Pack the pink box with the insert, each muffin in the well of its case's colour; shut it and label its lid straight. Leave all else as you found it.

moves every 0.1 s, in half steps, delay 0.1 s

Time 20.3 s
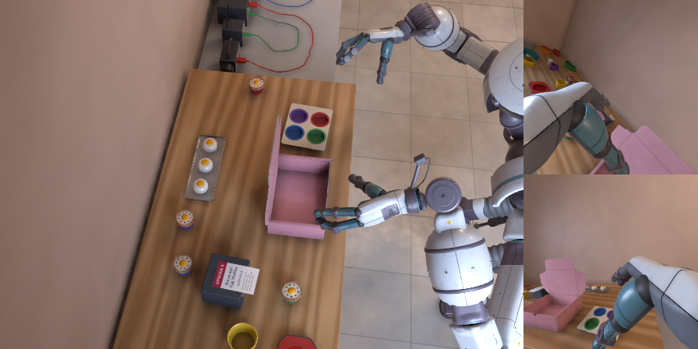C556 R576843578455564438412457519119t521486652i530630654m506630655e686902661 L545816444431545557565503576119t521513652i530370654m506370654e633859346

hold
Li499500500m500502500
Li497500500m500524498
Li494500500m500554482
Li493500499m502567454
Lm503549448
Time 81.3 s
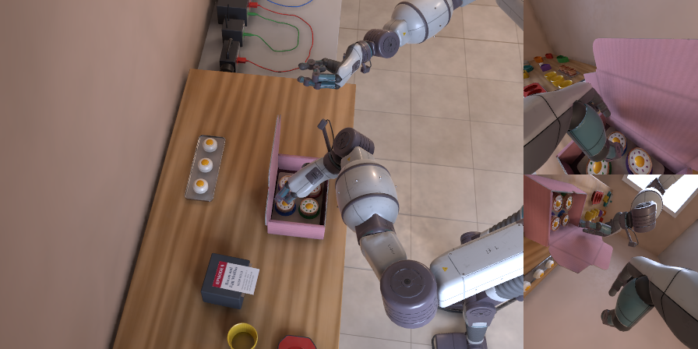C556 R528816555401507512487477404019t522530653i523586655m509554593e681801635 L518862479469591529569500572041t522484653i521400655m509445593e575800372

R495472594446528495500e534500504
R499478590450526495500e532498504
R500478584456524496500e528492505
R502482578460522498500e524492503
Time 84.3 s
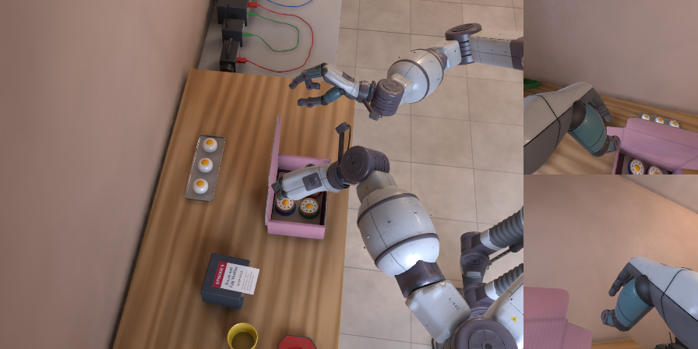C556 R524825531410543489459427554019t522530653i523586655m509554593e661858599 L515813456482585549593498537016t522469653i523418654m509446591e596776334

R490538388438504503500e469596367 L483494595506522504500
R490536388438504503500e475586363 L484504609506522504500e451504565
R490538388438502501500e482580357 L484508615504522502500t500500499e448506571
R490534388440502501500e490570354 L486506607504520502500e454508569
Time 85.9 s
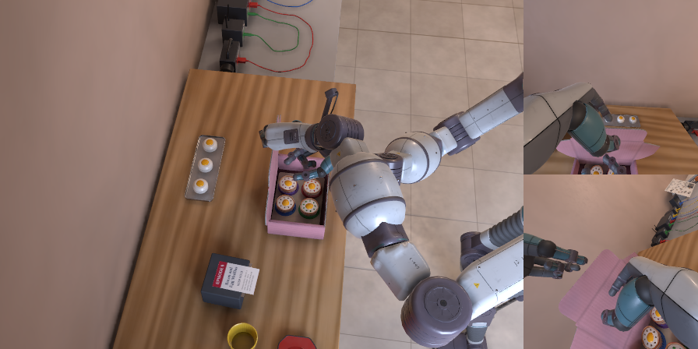C556 R520840482409517463463500593019t522530653i523586655m509554593e655885544 L510813490493582557599499513019t521470653i523415655m509446593e581778354

hold
hold
hold
R496498500 L500522502
R492498500 L502540506
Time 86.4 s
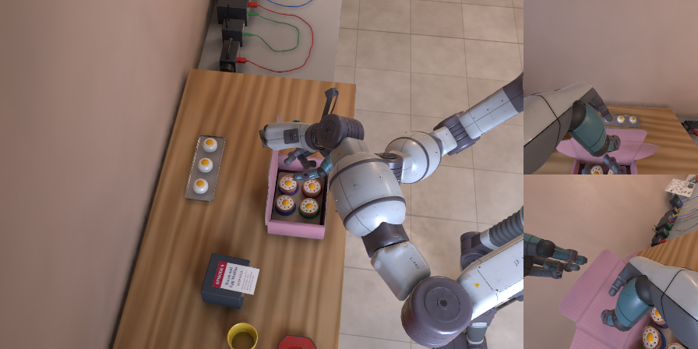C556 R520840482409517463463500593019t522530653i523586655m509554593e655885545 L510812490493582557599499513019t521470653i523415655m509446593e581778354

R490500501 L506546506
R492500500 L508530502
L524518495e507506488
L544510492e511502481
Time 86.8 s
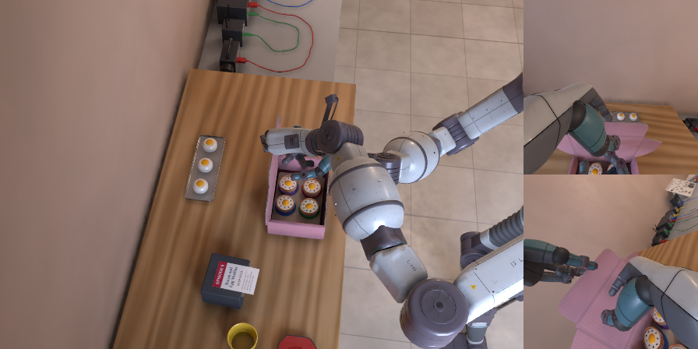C556 R518840483409517463463500593019t522530653i523586655m509554593e654885544 L511820491493582557599499513019t521470653i523414655m509446593e582783354

R502498500 L556504491e513500477
L556508493e513504479
L544510494502498500500e511508483
L532510496504494502500e507512490
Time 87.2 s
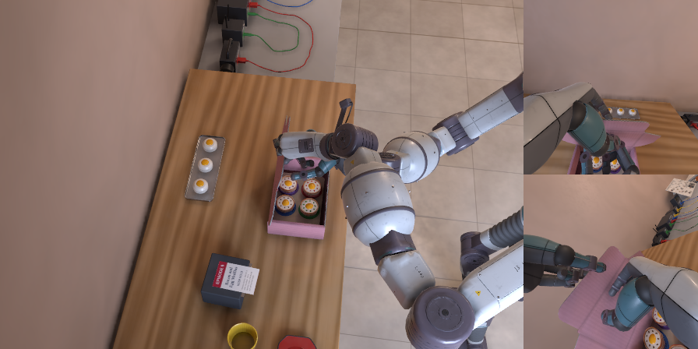C556 R518839483409517463463500593019t522530653i523585655m509554593e654885544 L522822489493582557599500513020t521470653i523412655m509446593e584783350

R498504500i500502500 L528514499506490502500e506518494
R496506500 L530518500508486500500i500505499e504524496
R494512500i499504501 L530522500510482499500i500506499e502528502
R492518498i499505501 L528528501510482499500i500507499e502532502
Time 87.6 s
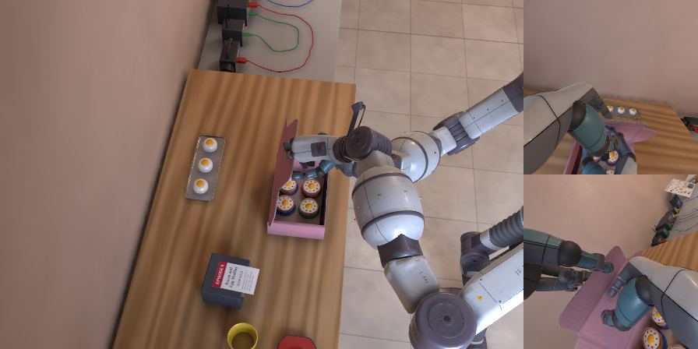C556 R519840483408517464463500593018t522530653i523582654m509554593e655885544 L527823489487579560598500521022t521470653i522410655m509446593e585787349

R490522499i499507501 L526530501510480501500i500508499e500534506
R490526503 L522530503510480501500i500508499
R490532509i499509501 L518534503508480502500i500509499
R493534520i498510502e513500521 L510534505508480502500i500509499
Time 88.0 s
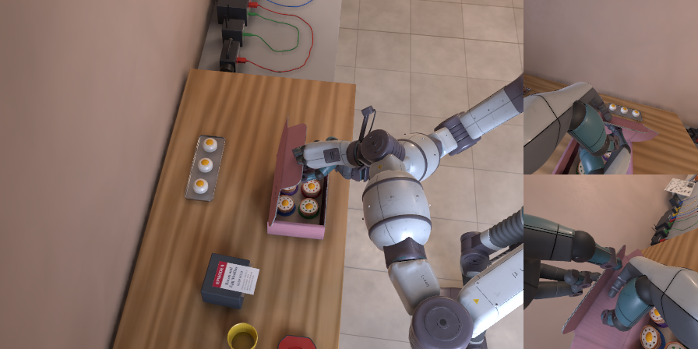C556 R518844483408517464463500593017t522530653i523581654m509554593e656886544 L531827489478574563595500532021t521470653i523411655m509446593e585792350

R498530540i498511502e520498539 L504536506506482502500i500509499
R503526562500498498500i498511502e527494557 L500538508506482500500
R510512582504490494500i498510501e529480593 L492534508506484502500
R515500595507480488500e527460631 L488532509508486502500i499501500
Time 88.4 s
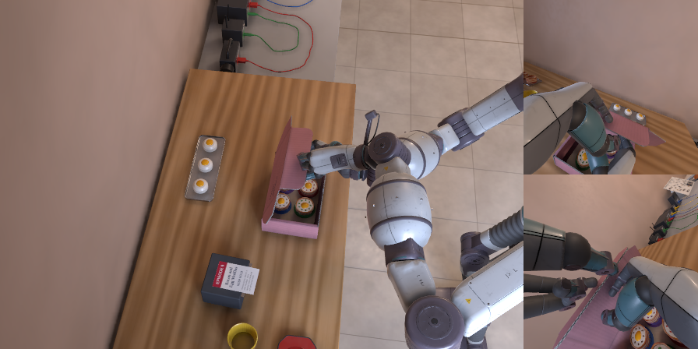C556 R519850491409518463462500593020t522530653i522586655m509554593e662885555 L532834490468570563589500545017t521470653i523419654m509446593e584801354

R515492603511474485500i499506501e524440653 L484532507506488504500i499499500
R515492603511472483500i499503501e524426657 L482530507504488502500i498497500
R515492601511472483500i500501500e526412655 L482528507502486500500i498495500
R515492601511472483500i500499500e528398653 L482522507502486500500i498494501
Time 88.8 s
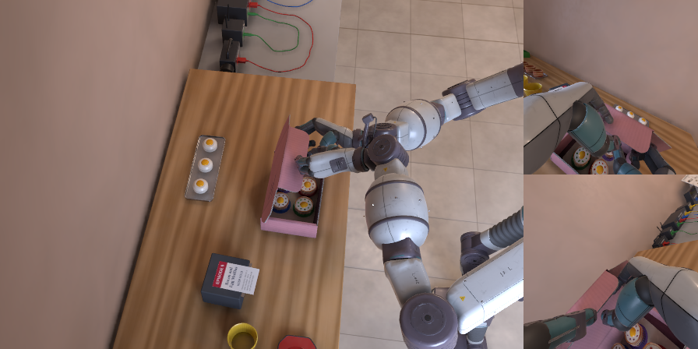C556 R522850507417528452449498586023t522530653i521592656m509554593e665876577 L529838491462567564586500551016t521470653i523421654m509446593e584804356

R515492601511474483500i501496499e530384647 L482520509500486500500i498493501
R515492599511472483500i501494499e529374637 L488518505500488498500i498493501
R505492590511470483500e520366621 L504510492500492500500i498492501
R490492579511466483500 L521504473502496502500i498493501
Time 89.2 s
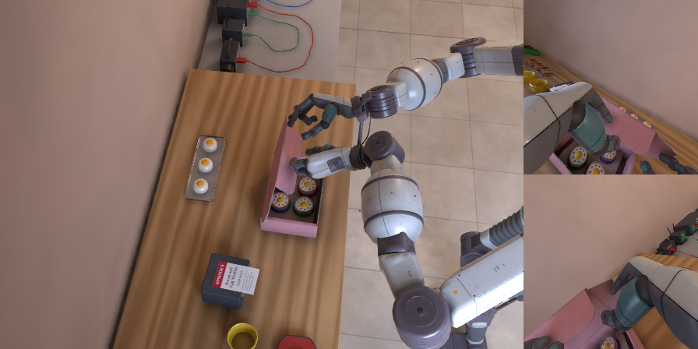C556 R526848528432541439433498574021t522530653i522588655m509554593e672849611 L526841492456566560580500559018t521470653i523417654m509446593e582808362

R469490564511462485500 L527498444504502502500e533494438
R453490551513460487500e467396552 L524500421506508502500e551486405
R442488539511460489500e451424527 L503504404506514502500i499499500e568478386
R441488527512460491500e441438513 L485508401504516502500i500503500e576474384
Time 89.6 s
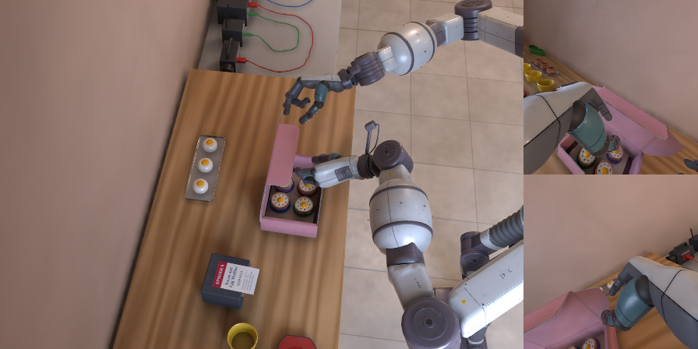C556 R521848539450551430418499557020t522530653i523586655m509554593e669831621 L531840483455564562581500558021t521470653i522411655m509446593e588807352

R451488523508470494500 L471508397502520502500e584466385
R473492515504484498500 L468508390504522502500e596462387
L466510382504522502500e602460392
R502498500 L466510380504522502500e599460407
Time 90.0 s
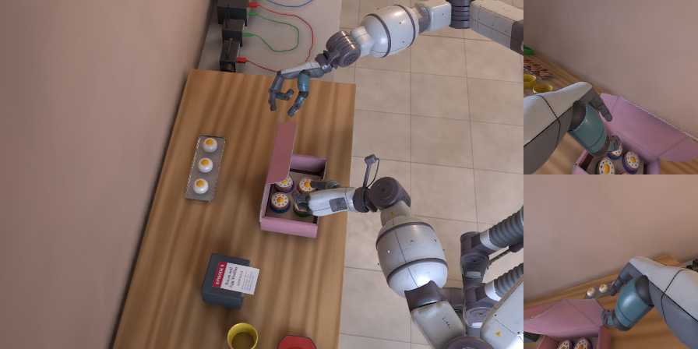C556 R512846542468557424408500539020t522530653i523586655m509554593e660822623 L527842463463562569588500548020t521470653i522413655m509446593e604801329

L452512394504526500500e579462432
L433518415504528500500e546468460
L411522441504530500500e507470490
L394524464506530502500e471466516
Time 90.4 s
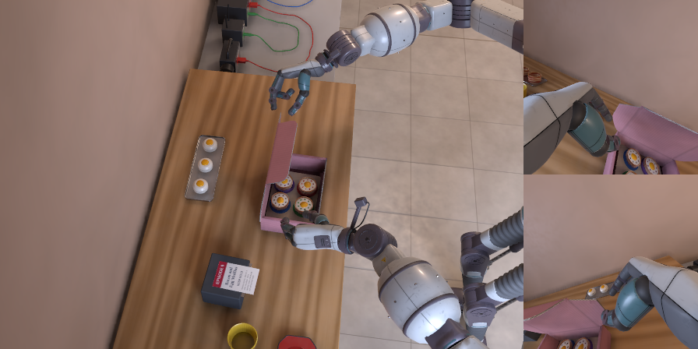C556 R513846542468557425408499539020t522530653i523586655m509554593e660821623 L519844443475560576595499532020t521470653i522413655m509446593e619794316

L399514481506528502500e450458531
L425512490504520502500e450458533
L458504494500510502500e467468522
L482496497e485482511
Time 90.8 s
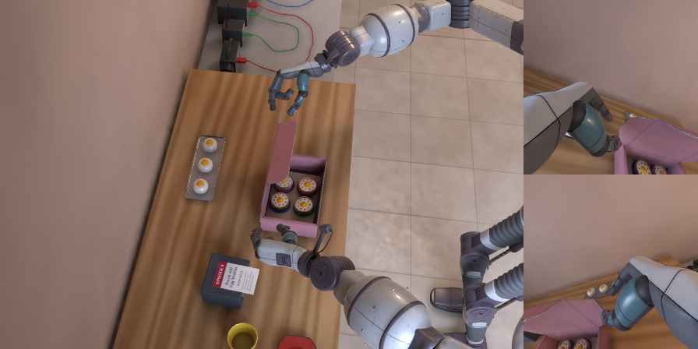C556 R512847542468557425408500539020t522530653i523586655m509554593e659822623 L500848438490557582599499513020t521470653i522413655m509446593e610784321

Le496496502
L500502498500500500500
hold
hold
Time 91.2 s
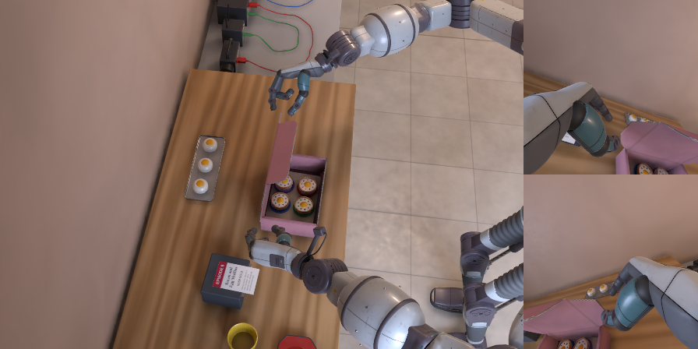C556 R513846542468557425408500539020t522530653i523586655m509554593e660822623 L499848438490557581599500512020t521470653i522413655m509446593e610783321

hold
hold
hold
L500500502
L500500502
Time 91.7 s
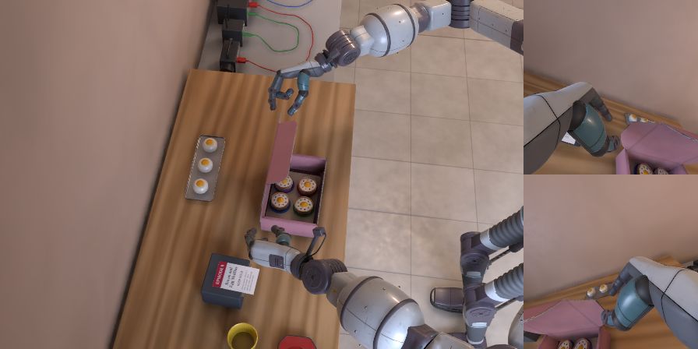C556 R513846542468557425408500539020t522530653i523586655m509554593e659822623 L499848438490557581599500512020t521470653i522413655m509446593e610784321

hold
hold
R503500512500504500500 L490500507500502500500
R503498522500508500500 L479500513500506500500
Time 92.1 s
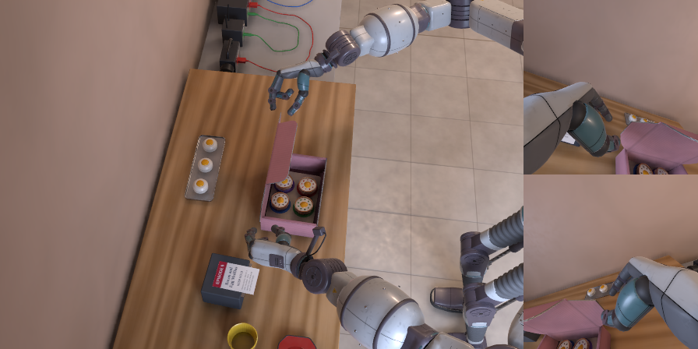C556 R513846542468557425408500539020t522530653i523586655m509554593e659822623 L499848438490557581599500512020t521470653i522413655m509446593e609784321

R503500520 L473500517500508500500
L473500517500506500500
L483500511
hold
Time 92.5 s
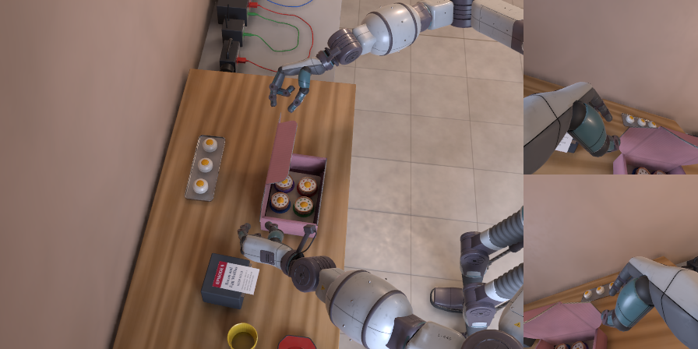C556 R513846546465557426409500542020t522530653i523586655m509554593e661822624 L494848442494557582600500508020t521470653i522413655m509446593e603778327

R500498498
L502500498
hold
R497502490500504500500t500502500i500497500 L503502512500498498500t500498500i501506499
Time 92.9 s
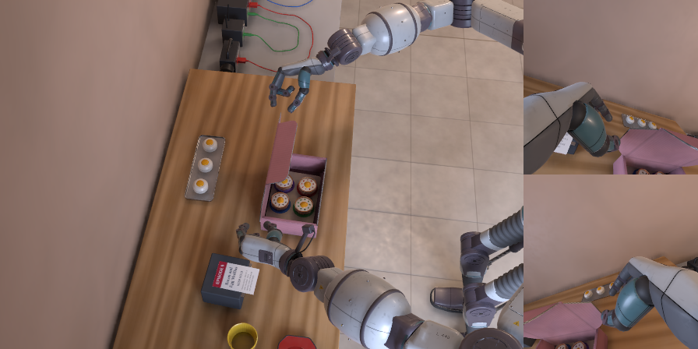C556 R513846545465557426409500542020t522530653i523586655m509554593e661822624 L494848441494557582600500508020t521470653i522413655m509446593e603778327

R494502470500508500500t500503500i501495500 L508502530500492498500t500497501i501507500
R494502454500512500500 L510502546500488500500e506574500
R493500448502516500500t500503500i501495500 L512502545500484502500t500496500i501505500e508584502
R493498452502518500500t500503500i500496500 L510496544500484502500t500495500i501506500e504572508
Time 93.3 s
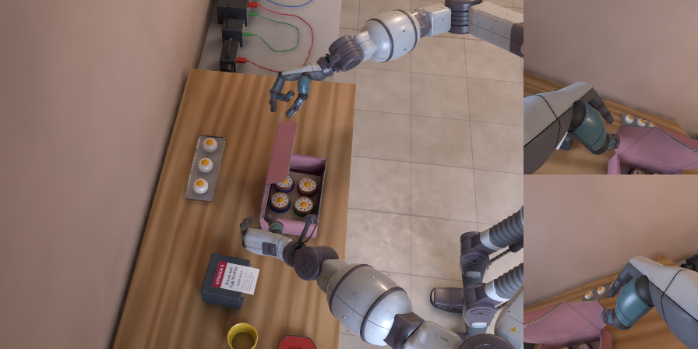C556 R512846540461557428412500548015t522532653i523582655m509554593e660826621 L495848447490557581599499513014t522468654i523420655m509446593e603785327

R496500458500516500500t500503500i500496500 L510500538500484500500t500495500i501506500
R496500470500516500500t500503500i500495500 L508498532500484500500t499495500i500505500
R499502482500514500500t499503500i500495500 L505500518500486500500t499495500i500506500
R500500492500512500500t499504500i500495500 L504500508500488502500t500494500i501506500
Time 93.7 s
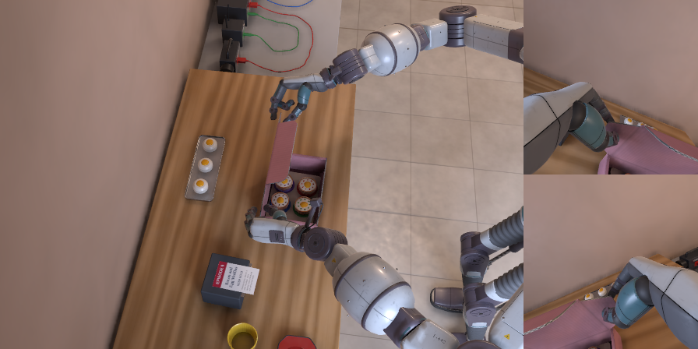C556 R511846532453557433418500557009t522536653i524576655m509554593e656835615 L497848454481558579597499524005t521462654i524427655m509446593e604797329

R502500498500512500500t500504500i501495500 L502500500502488502500t500495500i501506500
R504500496500514500500t500504500i501495500 L506502502502484500500t501494500i501506500
R510500495500524502500t500504500i501495500 L508502502502474500500t500494500
R516502491500536502500t500504500i500495500e498550462 L518502503502464502500t500498499i500502499
